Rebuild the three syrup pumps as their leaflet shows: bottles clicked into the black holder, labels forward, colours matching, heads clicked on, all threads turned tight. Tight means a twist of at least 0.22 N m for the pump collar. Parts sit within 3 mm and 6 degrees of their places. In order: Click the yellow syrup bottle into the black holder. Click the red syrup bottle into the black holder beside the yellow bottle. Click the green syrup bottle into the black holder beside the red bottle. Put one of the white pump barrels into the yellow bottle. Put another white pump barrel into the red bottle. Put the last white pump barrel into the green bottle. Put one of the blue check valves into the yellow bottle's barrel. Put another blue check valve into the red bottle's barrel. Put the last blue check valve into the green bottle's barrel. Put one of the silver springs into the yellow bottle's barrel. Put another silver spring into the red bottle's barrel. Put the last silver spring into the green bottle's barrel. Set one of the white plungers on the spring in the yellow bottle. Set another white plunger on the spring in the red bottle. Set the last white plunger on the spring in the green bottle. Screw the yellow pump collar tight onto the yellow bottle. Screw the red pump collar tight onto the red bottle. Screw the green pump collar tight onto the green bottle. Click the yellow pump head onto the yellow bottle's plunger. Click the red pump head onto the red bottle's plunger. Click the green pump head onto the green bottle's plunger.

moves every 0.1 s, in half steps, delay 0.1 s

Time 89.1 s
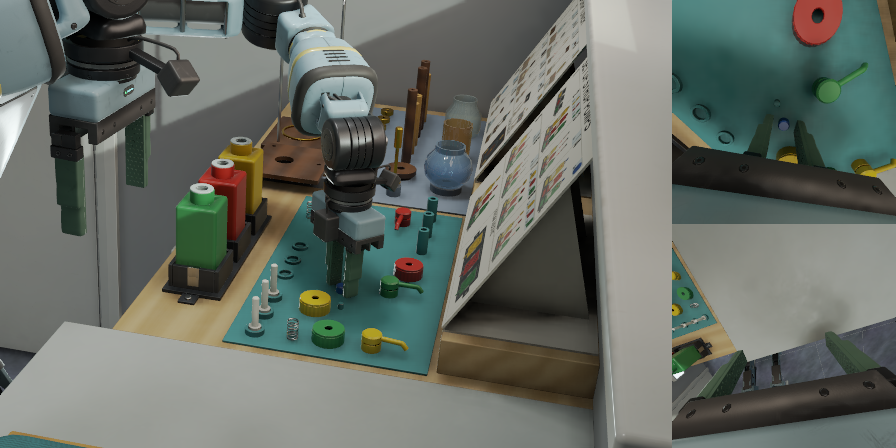C525 R453603475499600500471500404110e394572430 L514675573500600500556500417030e483595639

hold
hold
hold
hold
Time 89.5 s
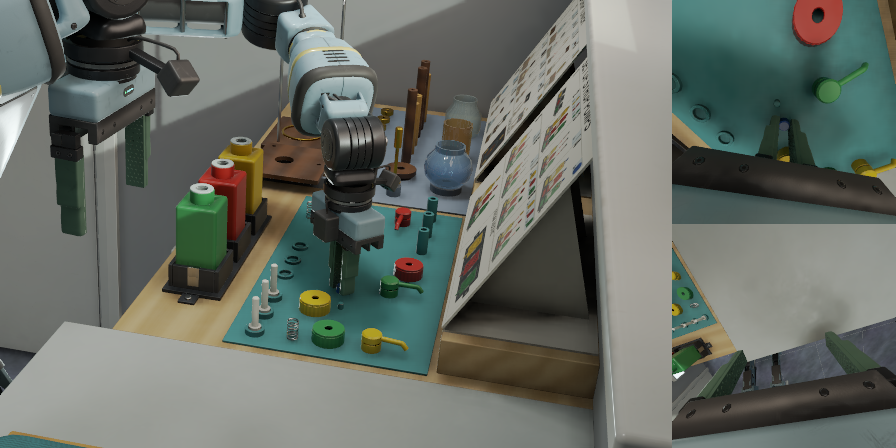C525 R453603475499600500471500404110e394572430 L514675573500600500556500417014e483595639

L500490500
L498476499500502500500
L487456499500506500500
L468438503500514500500
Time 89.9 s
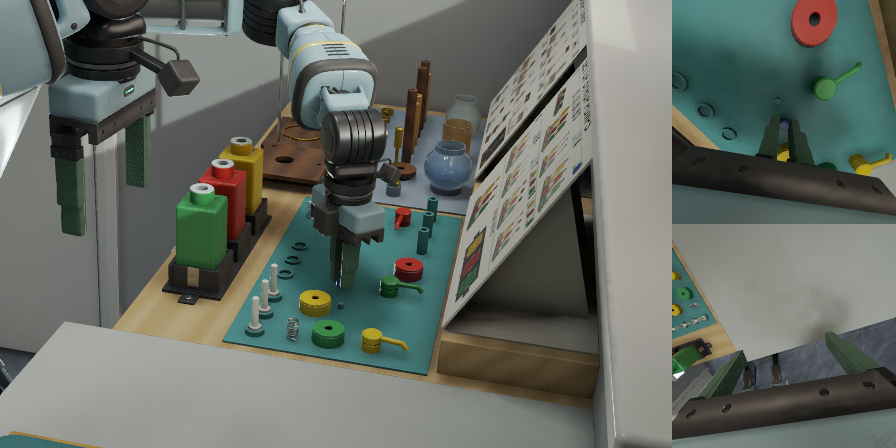C525 R453603475499600500471500404110e394572430 L513670573501600500554500416014e483592640

L444426505500524500500e491456532
L423422506499536502500e488450532
L406422506501542503500
L401424508502546501500
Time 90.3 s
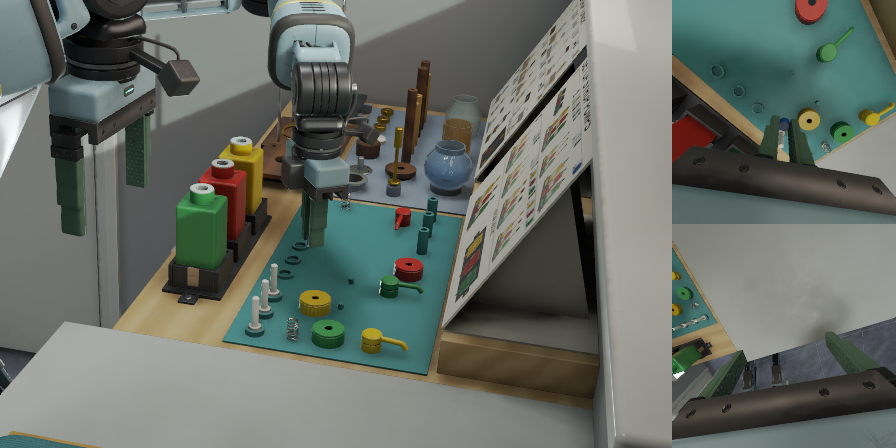C525 R453603475499600500471500404110e394572430 L501656574501600499536499407014e481585646

L398428506502546501500
L397432507501546503500e485460522
L399446507501546503500e489466512
L409464505501542503500e493474505
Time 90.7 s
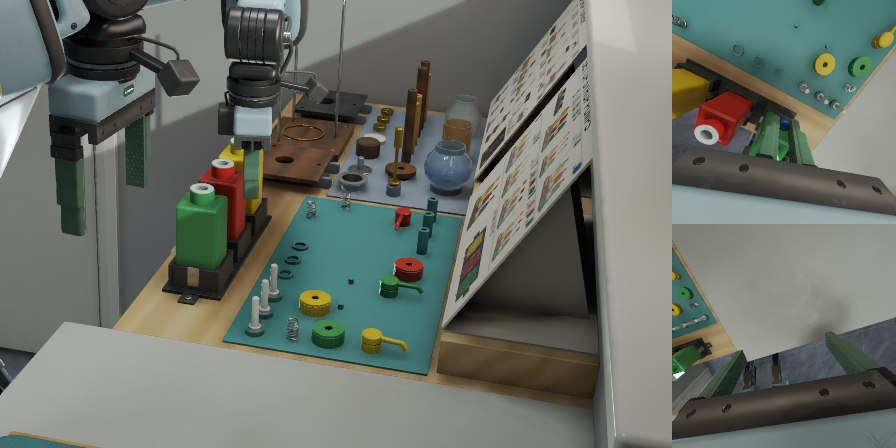C525 R453603475499600500471500404110e394572430 L479640575501600499503499400014e478576652

L430486506501532503500
L455500502499520502500
L477506500499512502500
L491504499
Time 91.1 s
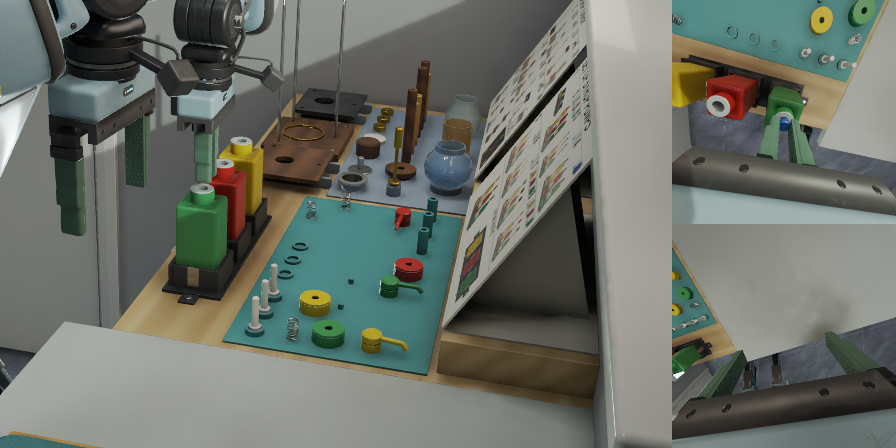C525 R453603475499600500471500404110e394572430 L465638576500600499482500402014e477573652

hold
hold
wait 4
L500502500
L499506502
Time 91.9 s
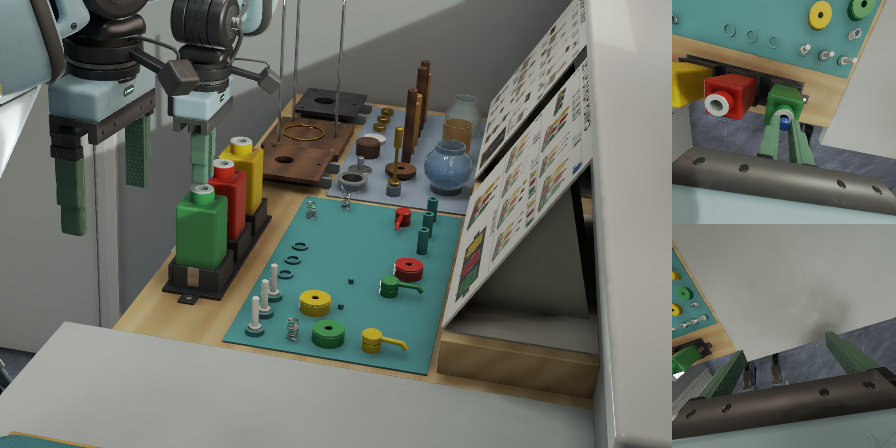C525 R453603475499600500471500404110e394572430 L465638576500600499480499402014e477573652

L497508501
L500508500
L500510500
L500510500
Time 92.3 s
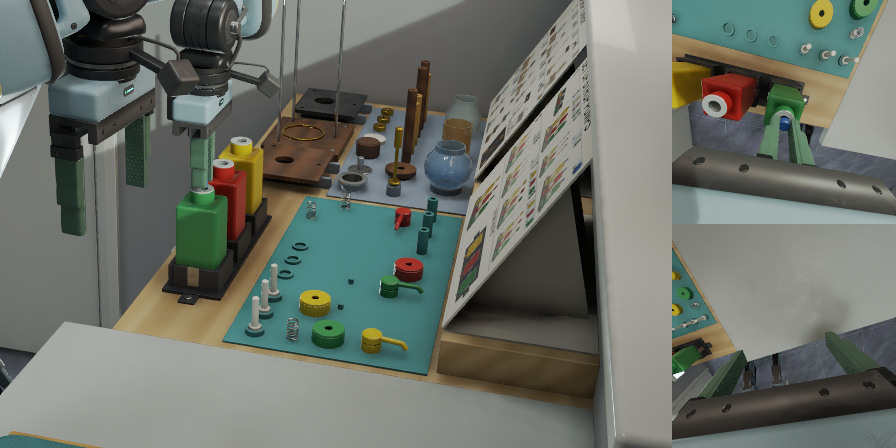C525 R453603475499600500471500404110e394572430 L465640576500600499480499402014e477574652

L500508500
hold
hold
hold
L500498500501500498512
